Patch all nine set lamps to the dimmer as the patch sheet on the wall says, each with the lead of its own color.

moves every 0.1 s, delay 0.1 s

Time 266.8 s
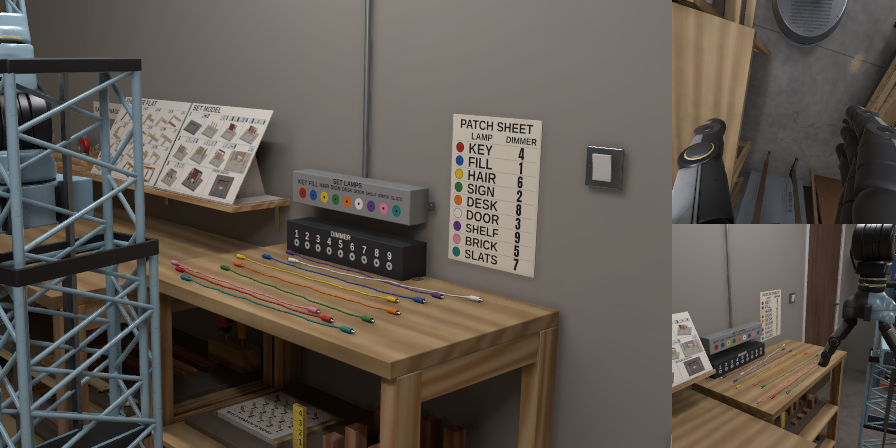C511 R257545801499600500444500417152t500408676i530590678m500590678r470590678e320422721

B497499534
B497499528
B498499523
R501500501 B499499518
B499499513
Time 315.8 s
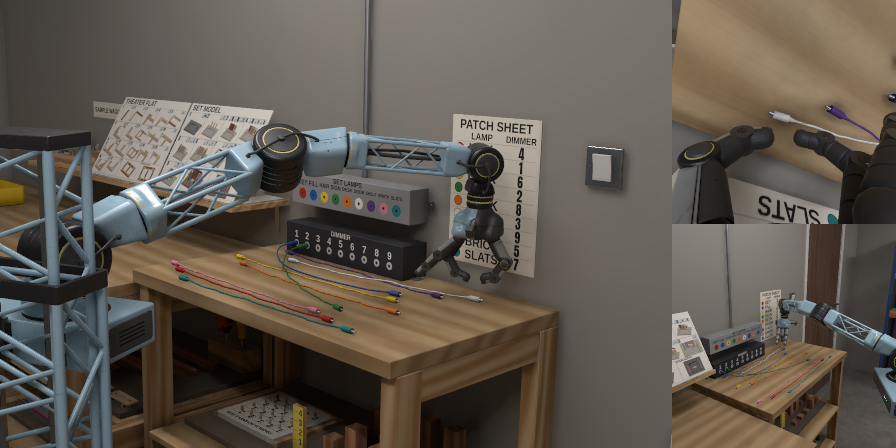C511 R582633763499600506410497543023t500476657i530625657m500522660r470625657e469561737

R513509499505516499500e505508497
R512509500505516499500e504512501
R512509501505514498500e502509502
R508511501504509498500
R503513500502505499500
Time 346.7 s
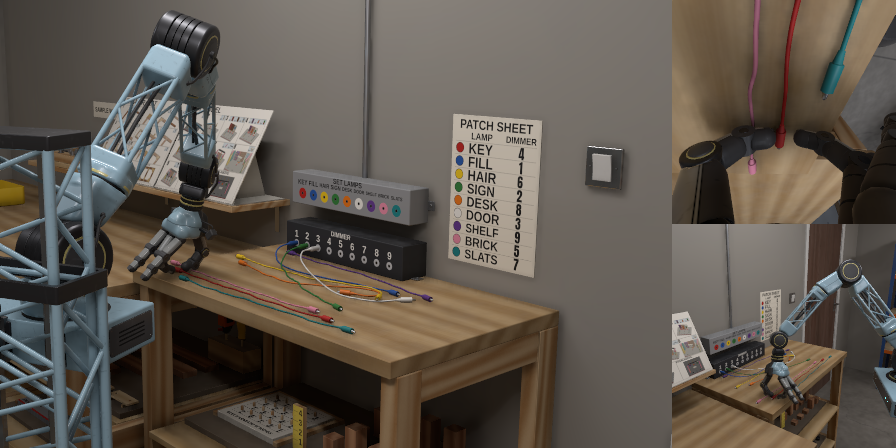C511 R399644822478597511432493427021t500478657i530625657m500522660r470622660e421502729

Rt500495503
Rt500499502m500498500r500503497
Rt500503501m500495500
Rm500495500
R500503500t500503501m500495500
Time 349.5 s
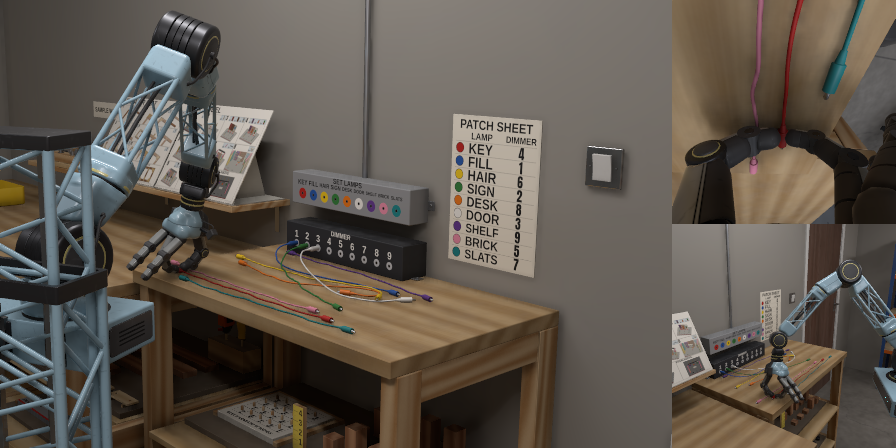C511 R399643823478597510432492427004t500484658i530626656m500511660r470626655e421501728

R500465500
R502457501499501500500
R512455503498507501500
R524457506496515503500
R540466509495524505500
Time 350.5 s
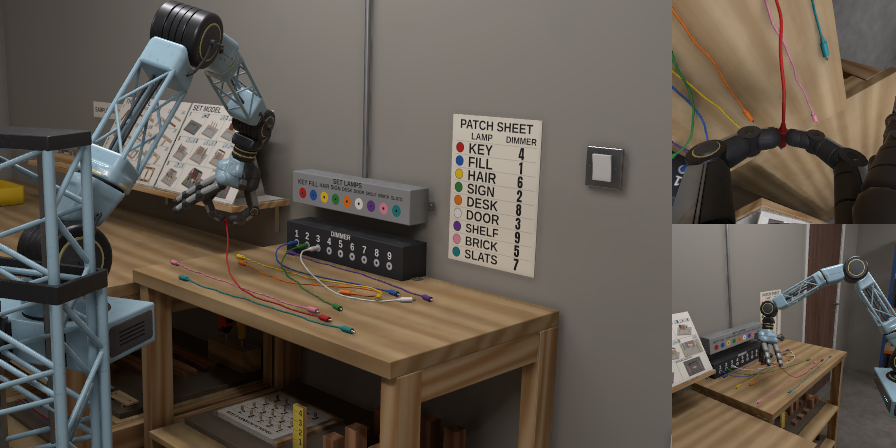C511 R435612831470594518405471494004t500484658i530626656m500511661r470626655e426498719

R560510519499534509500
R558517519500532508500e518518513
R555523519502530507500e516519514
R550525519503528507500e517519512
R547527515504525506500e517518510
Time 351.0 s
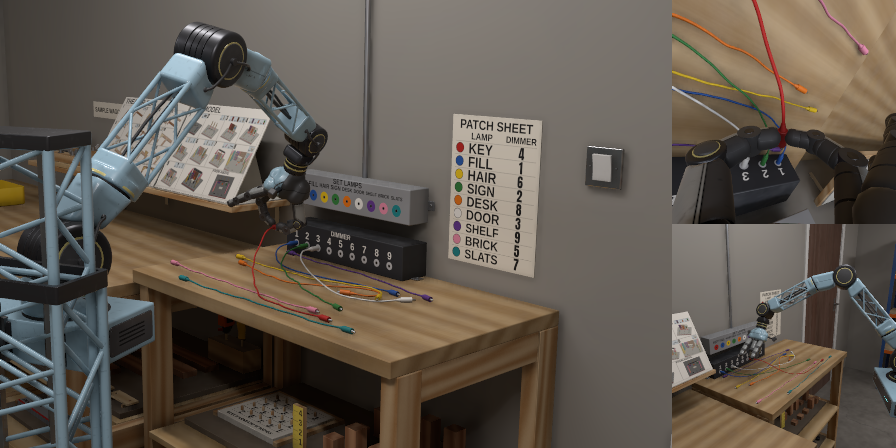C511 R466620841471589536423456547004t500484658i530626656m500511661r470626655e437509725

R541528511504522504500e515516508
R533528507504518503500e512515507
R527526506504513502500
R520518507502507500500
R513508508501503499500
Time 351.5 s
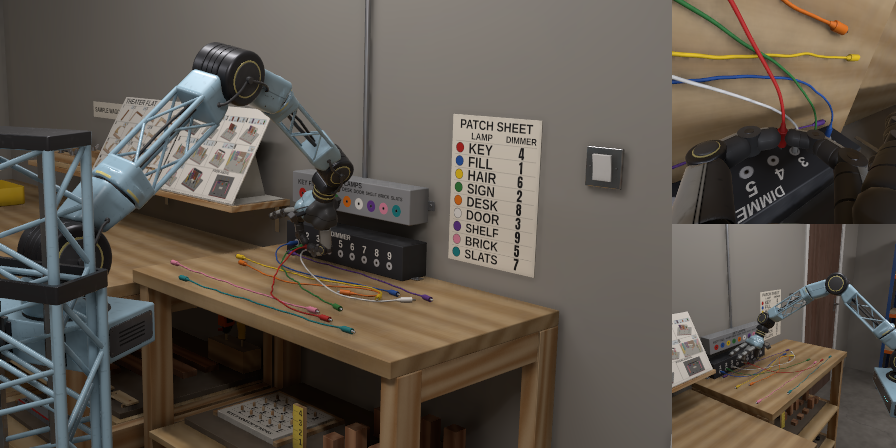C511 R484633846478585548443449564004t500484658i530626656m500511661r470626655e444518729

R507502506
R503501502
hold
hold
hold
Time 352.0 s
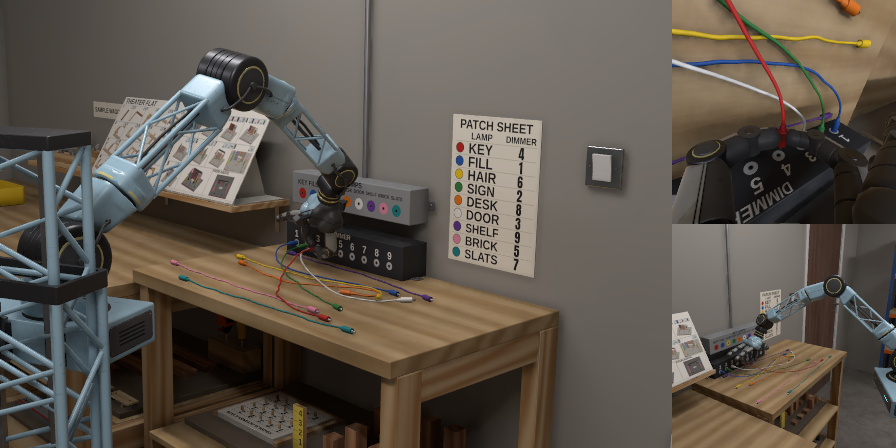C511 R486634847479585549443449564004t500484658i530626656m500511661r470626655e445519730

hold
hold
hold
R503504505
R507508509501501500500
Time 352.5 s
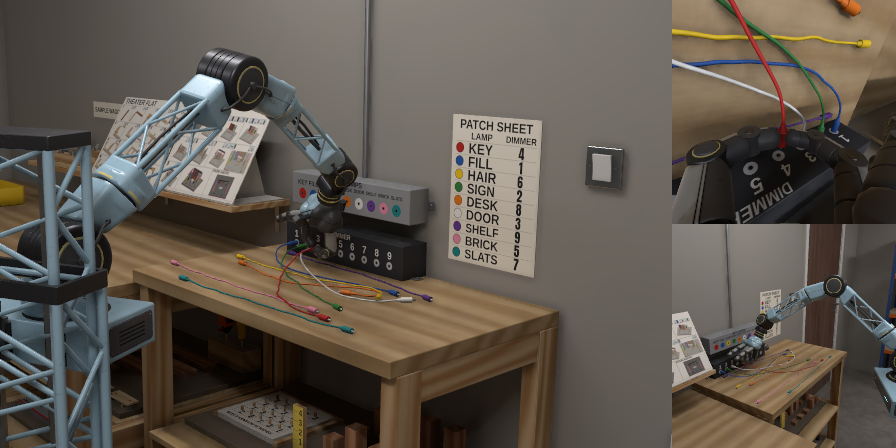C511 R486634848479585549443449564004t500484658i530626656m500511661r470626655e445519730

R508509510
R508504508
R506501507
R506501506
R506500505
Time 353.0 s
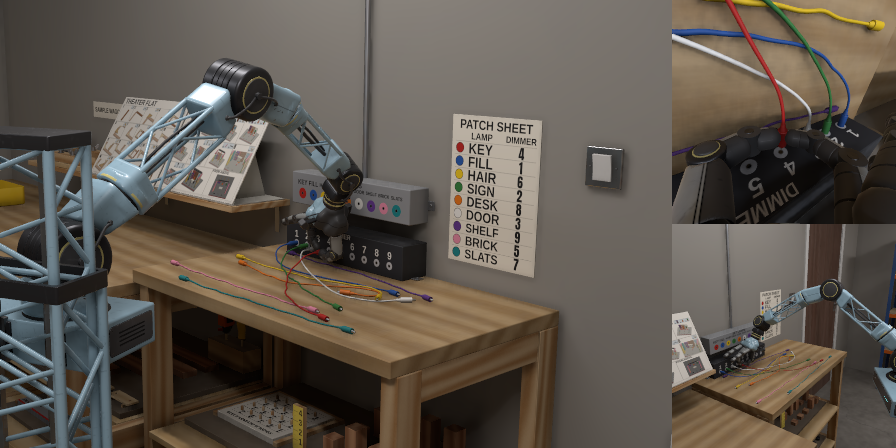C511 R490637853479584550443448564004t500484658i530626656m500511661r470626655e447525734

R506500505
R506500505
R506500505501500499500
R507499506
R508499507
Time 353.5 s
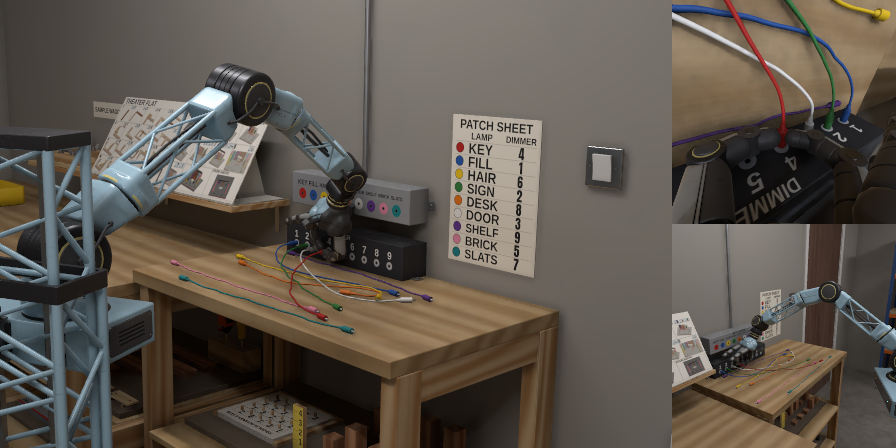C511 R493637855480584550443448564004t500484658i530626656m500511660r470626655e449528735

R507499505
hold
R504499503
R503499502
hold
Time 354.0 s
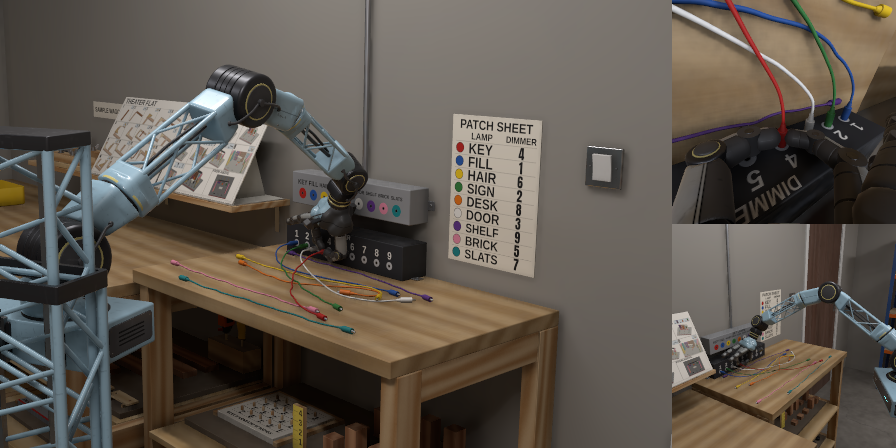C511 R493637855479584550443448564004t500484658i530626656m500511660r470626655e449528736

R502499501
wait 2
R502499501500500500500t500512492m500480487
Rt500500501m500499500
Rt500499500m500500501
Rm500501500
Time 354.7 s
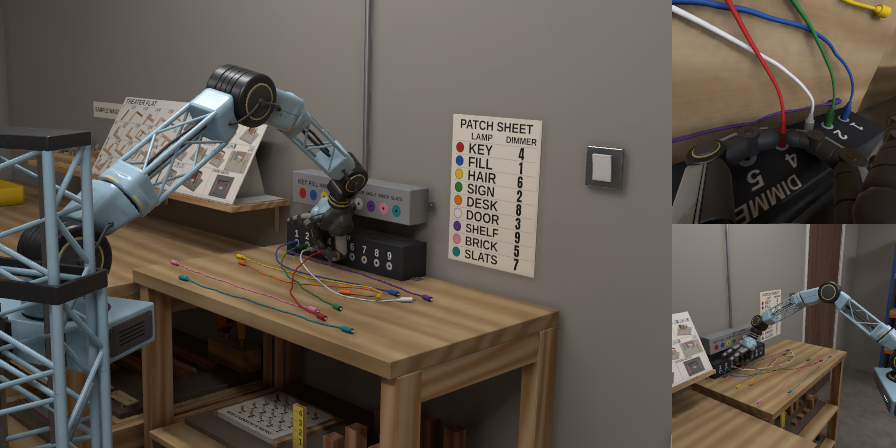C511 R493637855480584550443448564006t500483658i530626656m500512661r470626655e449528735

R500501501t500499499
R499501501t500498500m500501500
Rt500495500m500505500
Rt500491500i500499501m500511499r500499501
Rt500491500
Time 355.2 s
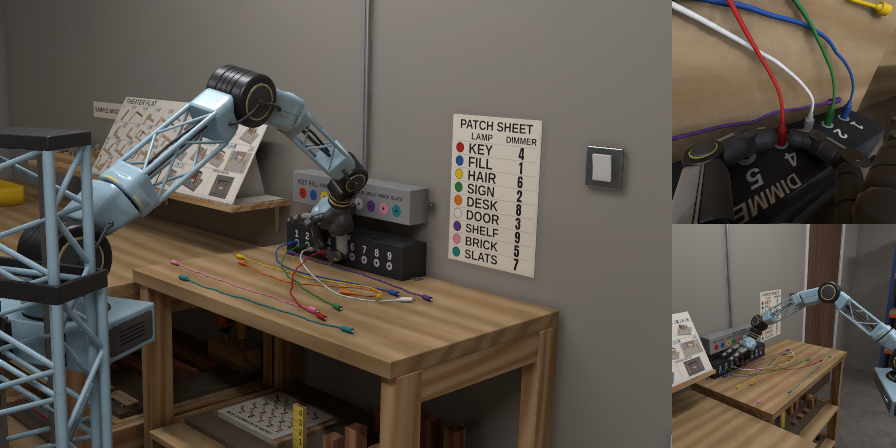C511 R493637855480584550443448564015t500478658i530626656m500517661r470626655e449528736

Rt500496500m500505499
R501499499t500501500m500501500r500499501
hold
R500494495
R499485488500499500500
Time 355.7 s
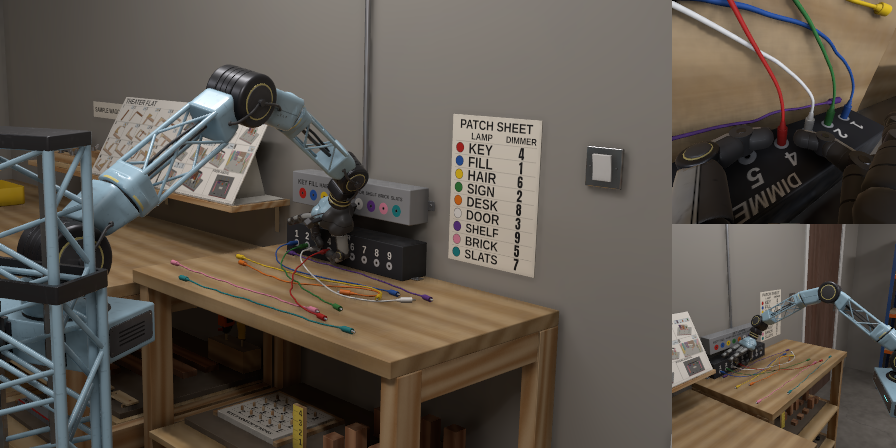C511 R493636855479584550443448564023t500475658i530625657m500522660r470625657e449527735

R487480484499494498500
R467483487497485496500
R449489492496478495500
R442493494496475493500e476484505
R442494494496474493500e474485507
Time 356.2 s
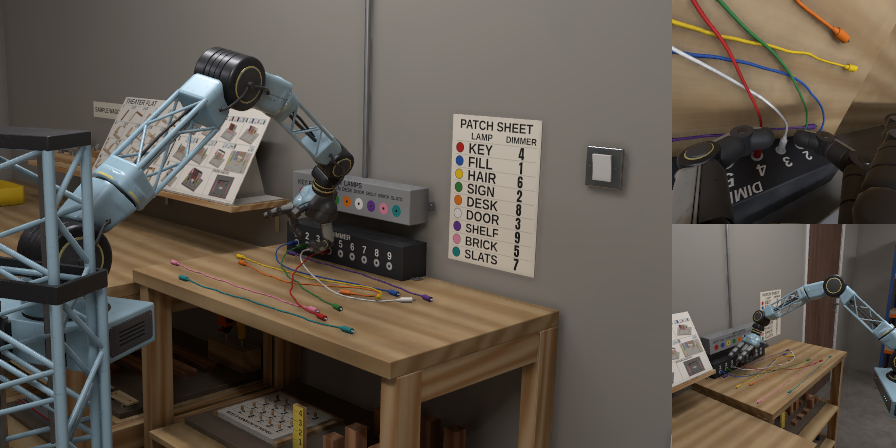C511 R478629849474587542426454550023t500476658i530625657m500522660r470625657e443519731

R440494495496473493500
R440494494497473492500
R440493494499474492500
R439493495499474492500
R441495494500473492500
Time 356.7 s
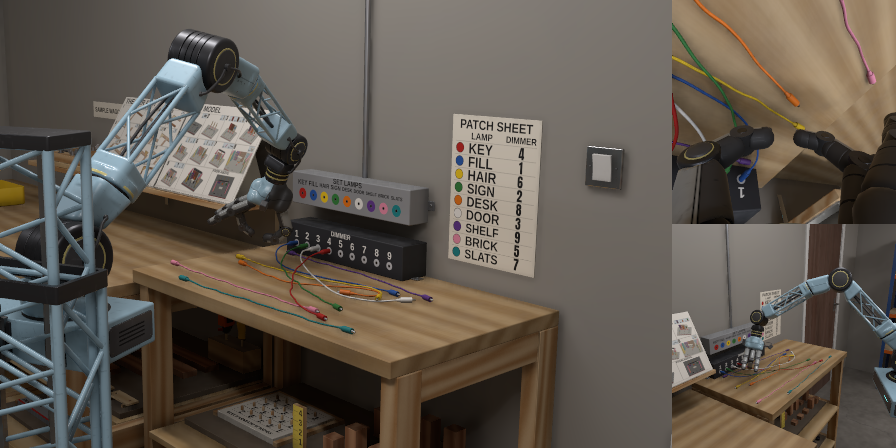C511 R443626845472593523404471504023t500476658i530625657m500522660r470625657e427508733

R441494494501473493500
R441494493502474493500
R441494494502474493500
R441494494503474493500
R446499495504476494500
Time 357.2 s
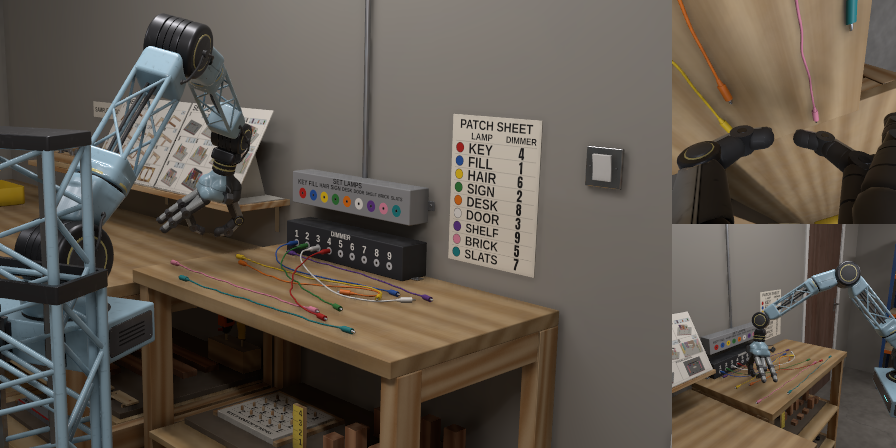C511 R410623843477596514411486456023t500476658i530625657m500522660r470625657e415501732

R453508494504479496500e483495502
R466517496503485497500e489500506
R482523498501492499500e498505509
R495520499e503507508
R500510500500500500500e502504504
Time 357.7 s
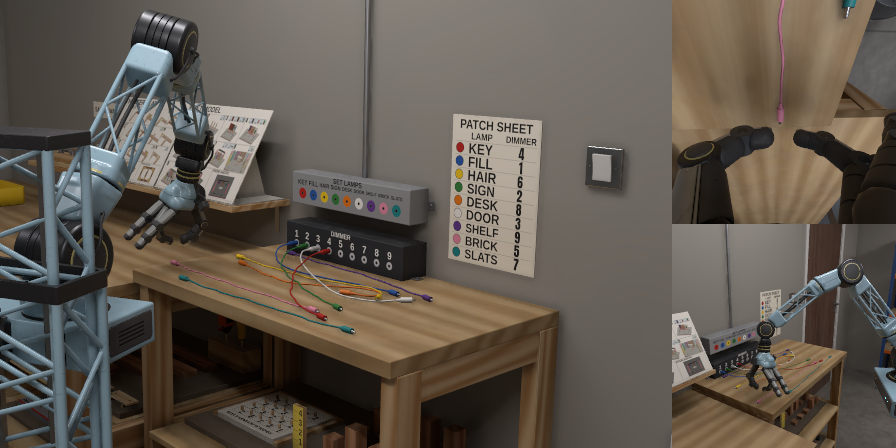C511 R395632841479597513424492436023t500476658i530625657m500522660r470625657e410502735

hold
hold
hold
hold
R499509501
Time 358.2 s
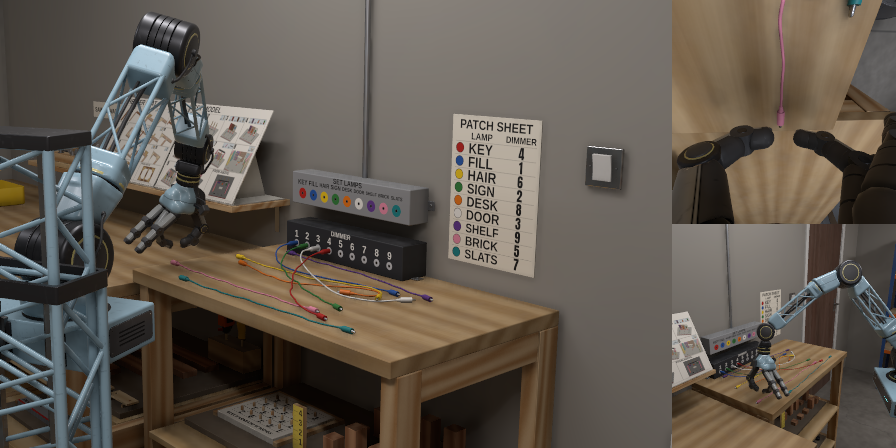C511 R395632841479597513424493436023t500476658i530625657m500522660r470625657e410502736

R499518503500499500500
R499521503
R499518502
R499515500
R500513500
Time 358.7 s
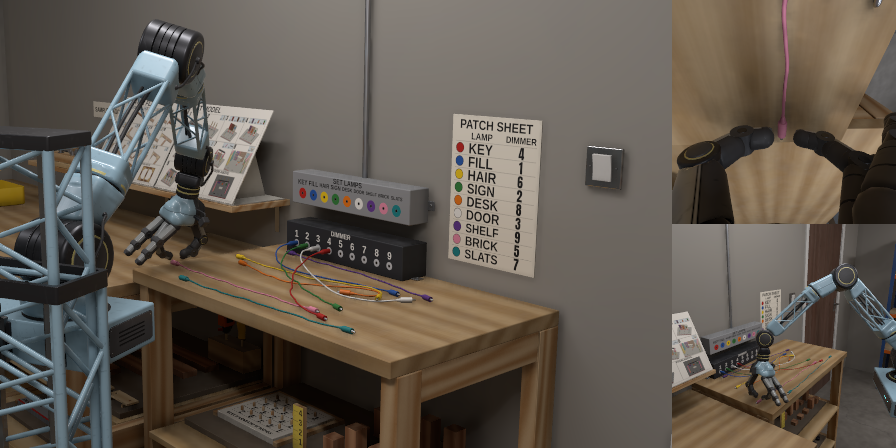C511 R395642842479597513424492435023t500476658i530625657m500522660r470625657e412506740

R500510500
R500508500
R500505500
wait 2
Rt500502501m500497500
Rt500504501m500495500
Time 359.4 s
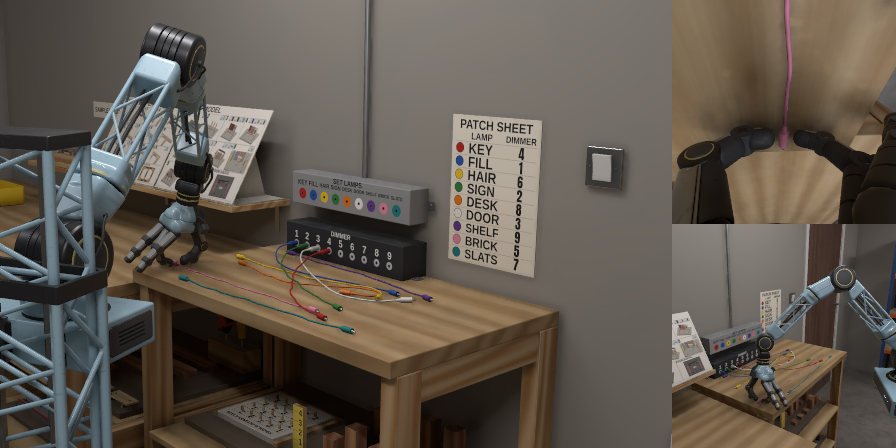C511 R395644842480597513424493435022t500477656i530625657m500522660r470625657e412507742

Rm500495500
Rm500495500
Rt500502501m500495500
R499502499500500501500t500502501m500495500
Rt500503501m500495500
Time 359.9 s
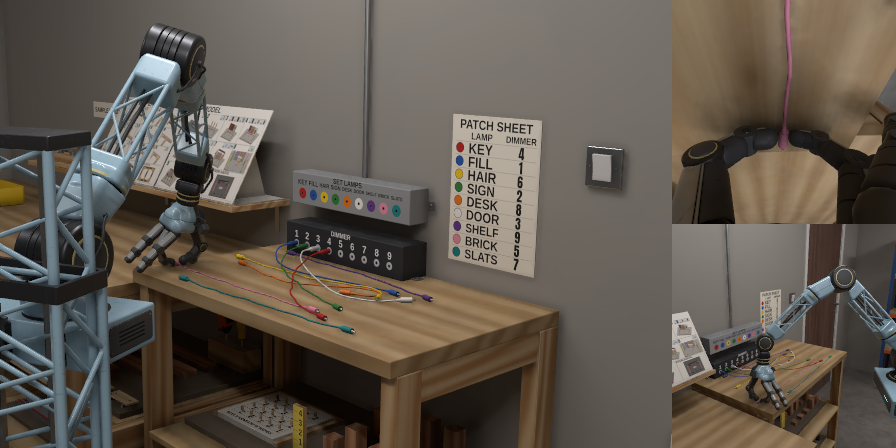C511 R395644842480597513424493435010t500481657i530625657m500514660r470625657e413507742

Rt500503501m500499500
Rt500503499i500498502m500493496r500498501
Rt500511494i500494505m500479486r500493506
Rt500518488i500493506m500468475r500493506
Rt500520486i500492506m500467473r500492506
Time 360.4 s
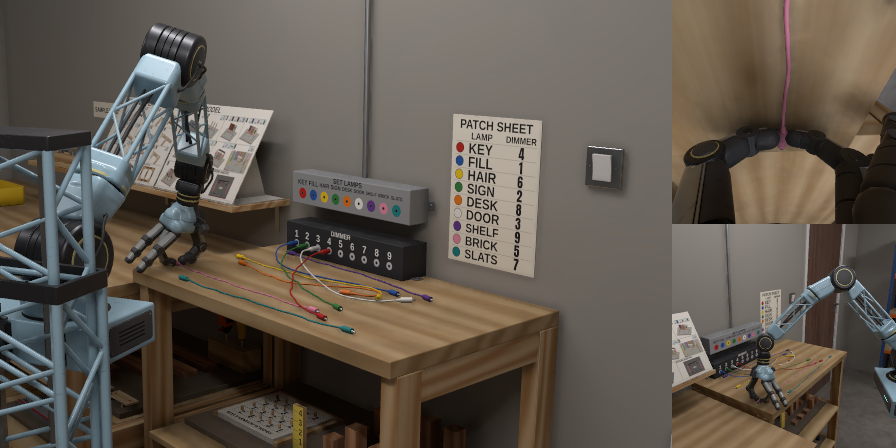C511 R395645842479597514424493435005t500483656i530623659m500511659r470622659e413507741

Rt500522486i500492506m500466473r500492506
Ri500492506r500492506
R500502500i500492505r500492505
Ri500492505r500492505
Ri500492505r500492505
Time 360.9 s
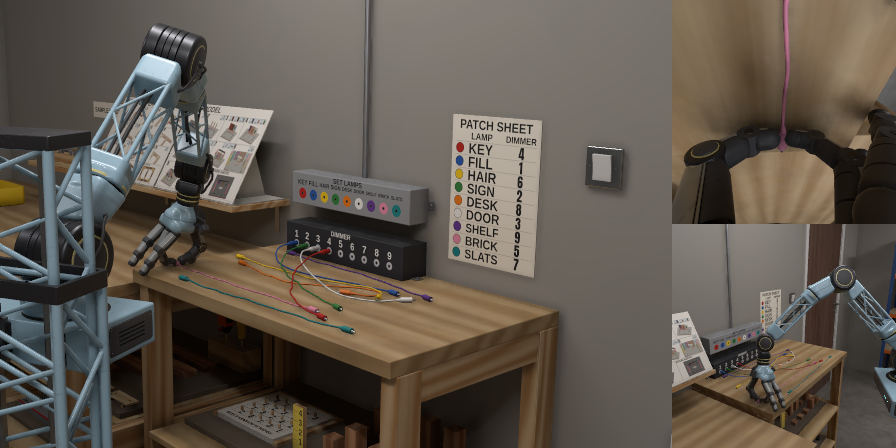C511 R395645842479597513424493435004t500484656i530612667m500511659r470608669e413508742

Ri500514489r500516488
Ri500520484r500520485
Ri500519484r500518486
Ri500508492
Ri500499501
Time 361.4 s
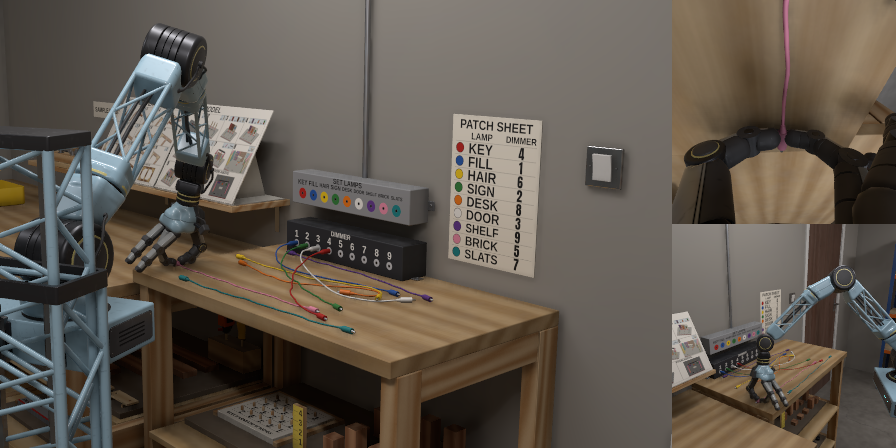C511 R395645842479597513424493435004t500484656i530630652m500511659r470624657e413508742

Ri500496504
Ri500497504
hold
hold
hold
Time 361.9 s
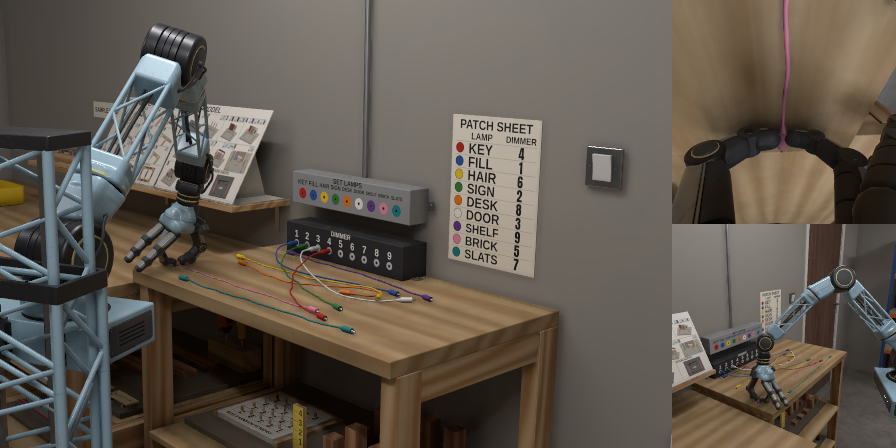C511 R395645842479597513424493435004t500484656i530626656m500511659r470626656e413508742

R500492500
R500480500
R500467500
R500460500
R500457500
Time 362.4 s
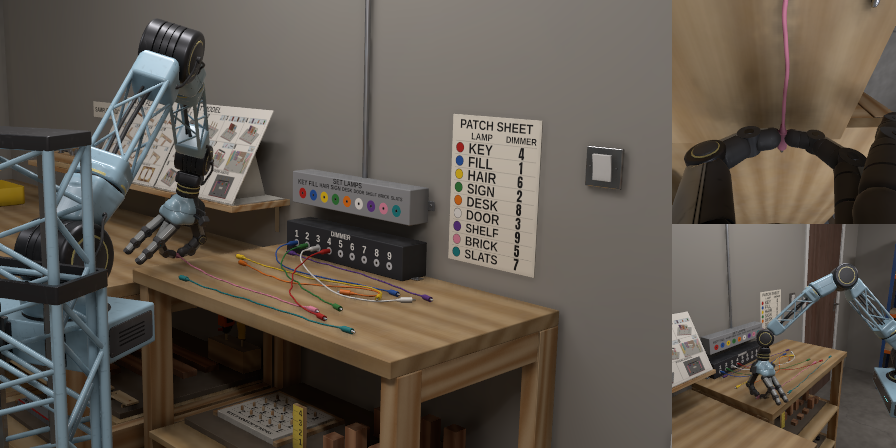C511 R395635842479597514424493435004t500484656i530624658m500511660r470626656e411503736

R502457499499501500500e490484484
R510456499499504501500e491486484
R519456498498509502500e497488483
R534462496496517504500e504492485
R547470495495523506500
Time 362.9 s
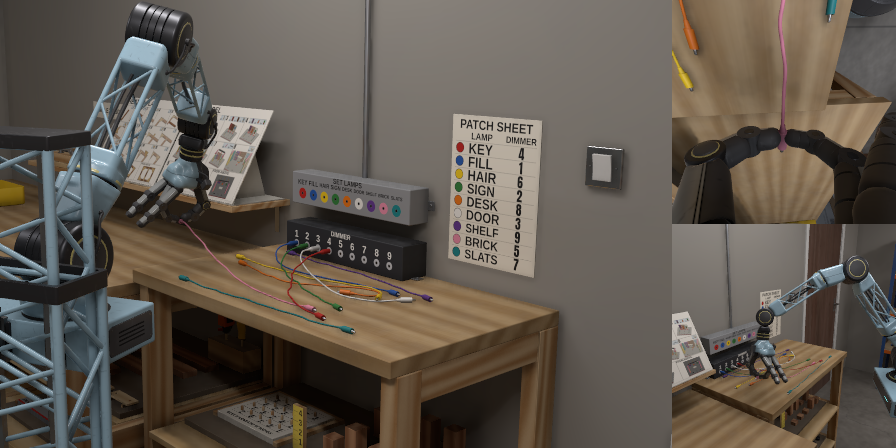C511 R401611841478597514418490443004t500484656i530624658m500511660r470626656e409495727

R554475495495526507500
R555477494496526507500
R557482495496527508500
R558489496497528508500
R559501497498528508500
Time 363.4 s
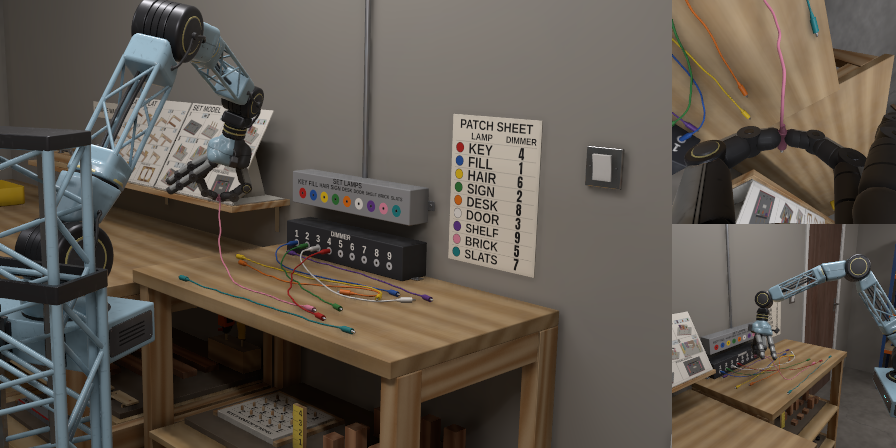C511 R430598838473594519404474490004t500484656i530624658m500511660r470626656e417495721

R558510497499527508500
R555521499500525508500
R552530499501523507500
R548535501502522506500
R545538501502521505500e522516506
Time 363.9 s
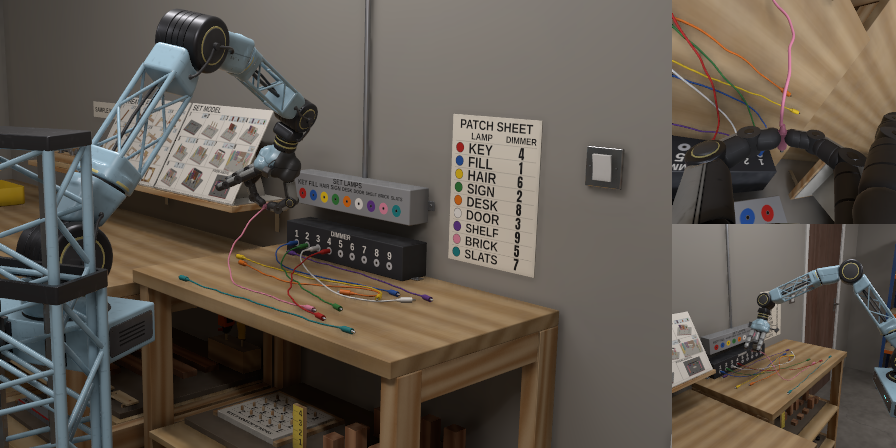C511 R460608837471590532415460535004t500484656i530624658m500511660r470626656e430503722

R543538500503519505500e521517505
R539536500503517504500e518516506
R536532499503515503500e514515507
R532530499503513502500e512514507
R528527500503511502500e511513507
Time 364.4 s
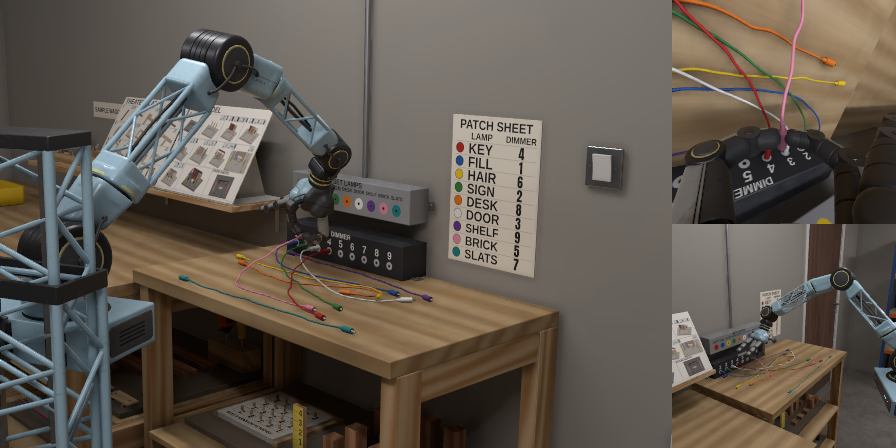C511 R482627837475586544435451558004t500484656i530624658m500511660r470626656e440512726

R524523500502509502500e512513506
R518514504502505501500e509511505
R513506507501502499500e506509505
R507501506
R502500503
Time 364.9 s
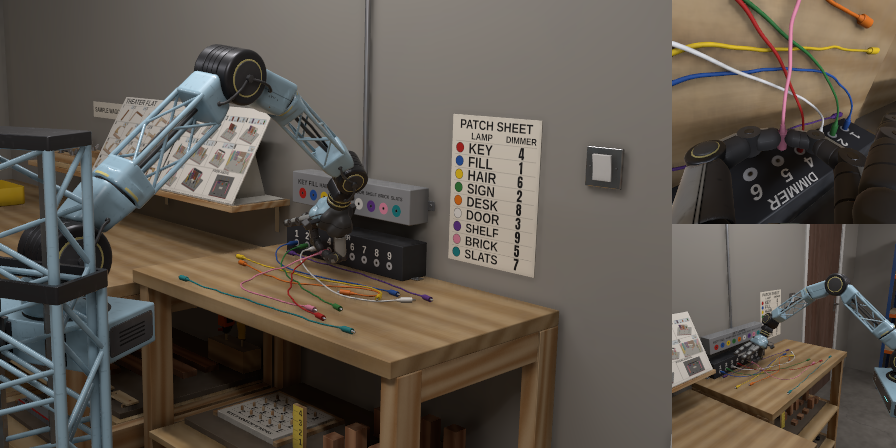C511 R493635839478584549443448564004t500484656i530624658m500511660r470626656e444517729

hold
hold
hold
R505504505498500502500
R510507510496500504500
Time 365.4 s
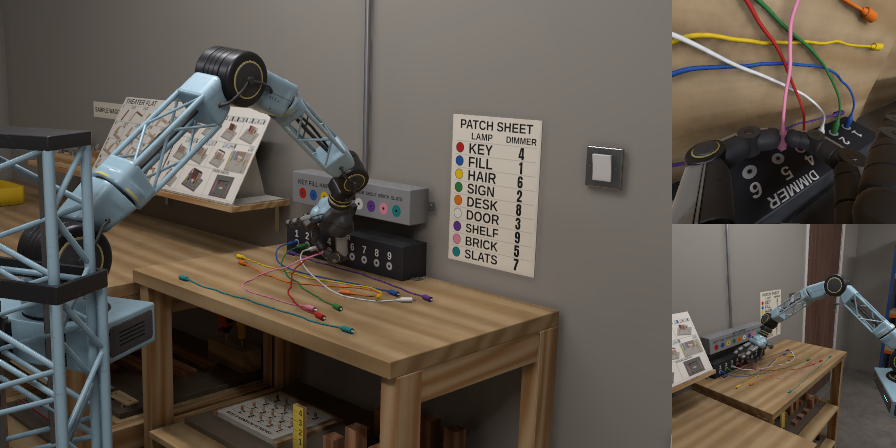C511 R494635840478585549443448564004t500484656i530624658m500511660r470626656e445519730

R511508512
R509503509499499502500
R507500507
R507500507
R506500506
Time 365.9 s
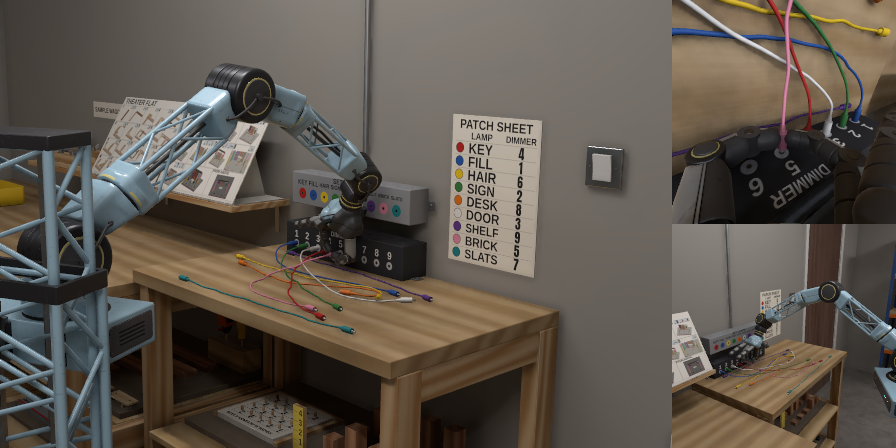C511 R499637845474585546445448565004t500484656i530624658m500511660r470626656e449527735

R506499505
R508499507
R508498507
R506498505
R506498504501501499500
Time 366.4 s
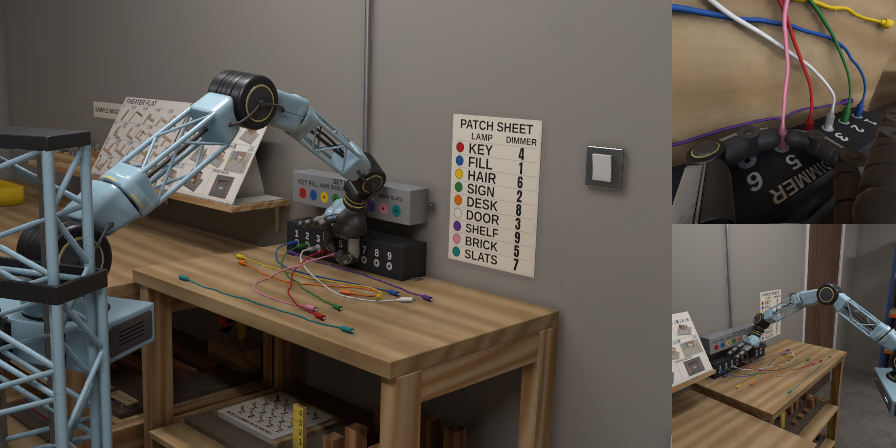C511 R500637846474585545445448565004t500484657i530624658m500511660r470626656e450530737

R505498503
R503498502
R503498501
R502498501
hold
hold
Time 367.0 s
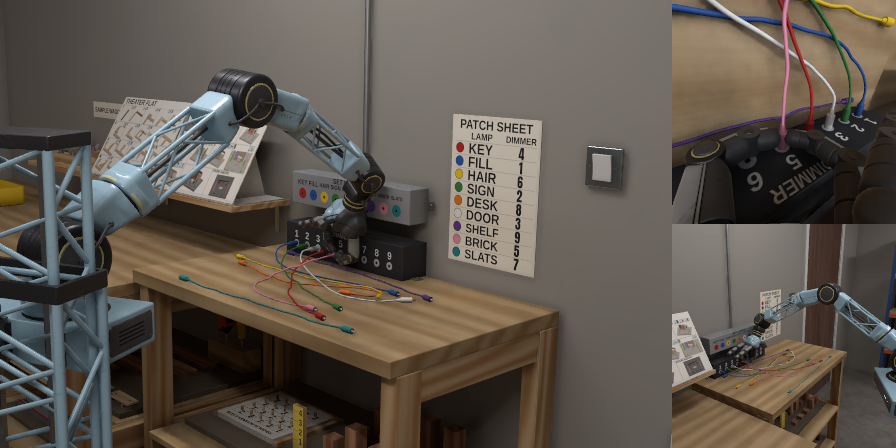C511 R500637846475585546445448565004t500484657i530624658m500511660r470626656e449529736

Rt500511494i500501499m500481488
Rt500500499i500501500m500499500
R502498501t500499500m500500501
Rm500501500
Rt500499500
R499501501m500501499
Rt500495500m500505499
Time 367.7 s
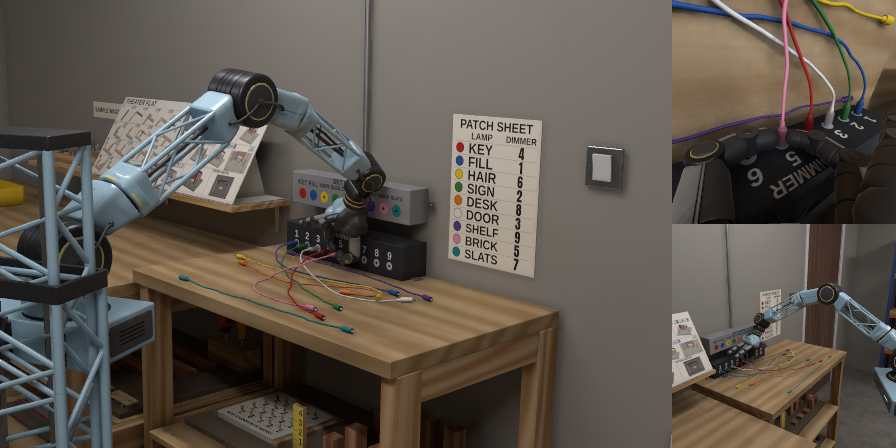C511 R501637846475585546445448565007t500482657i530624657m500512661r470626656e449529736

Rt500490501m500512499r500500501
Rt500490501m500510500
Rt500496501m500505501r500499501
Rt500501500
R501499499t500503500
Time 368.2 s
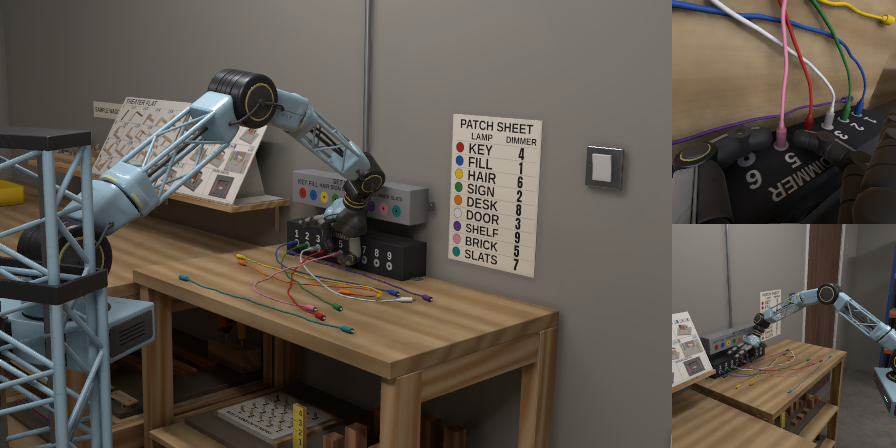C511 R500637847475585546445448565025t500474658i530624657m500522660r470625657e449529736

R500494494
R497484486499499500500
R485479486498492498500
R465482494497480494500
R451489505496472491500
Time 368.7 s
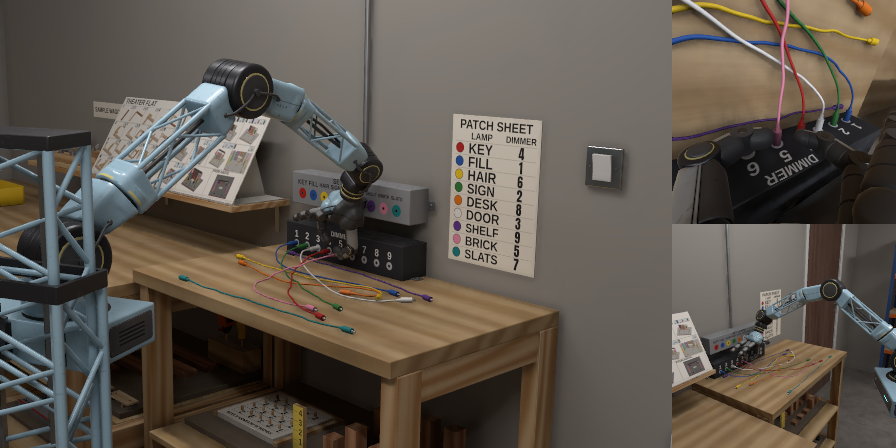C511 R493630842472587541434452558023t500476657i530624657m500522660r470625657e445522733

R446491512496468490500e475495518
R449492517497466490500e475499521
R452492520499465489500e477502521
R453492521501466489500e478501519
R453492520502466489500
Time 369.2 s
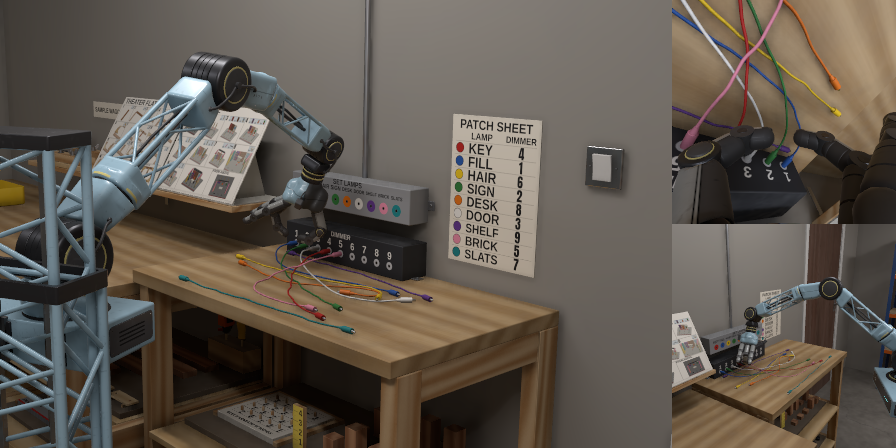C511 R467626851472594520405470507023t500476657i530624657m500522660r470625657e433521743

R451492519503466490500
R450493517505466491500
R451497515506468492500
R455506512507471493500
R467517509505478495500
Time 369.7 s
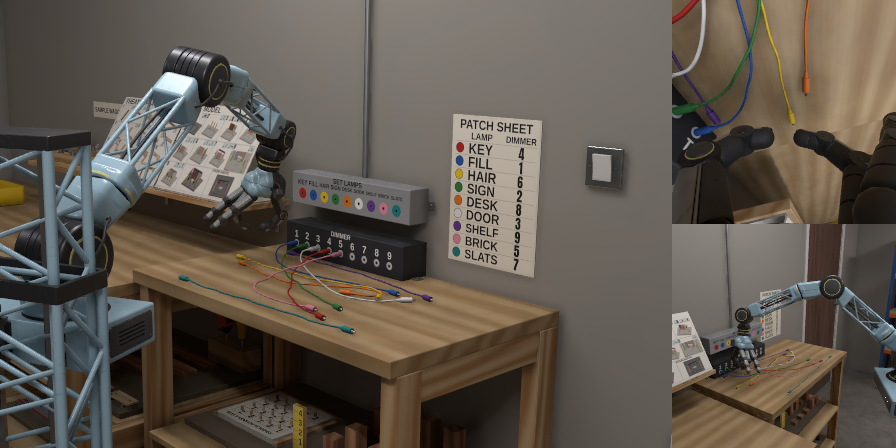C511 R441625860479597514416489447023t500476657i530624657m500522660r470625657e423518747

R483523505503489498500
R494520502501497500500
hold
R500501499
R501499499500500500500
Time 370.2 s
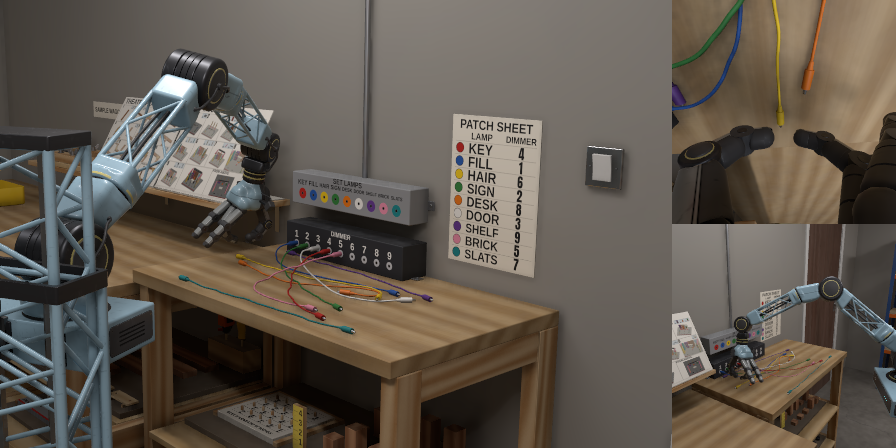C511 R436632861480597514421492439023t500476657i530624657m500522660r470625657e423520749

R501500500
R500505501500498500500
R500512502500495500500
R501518502500494500500
R501520502500495500500
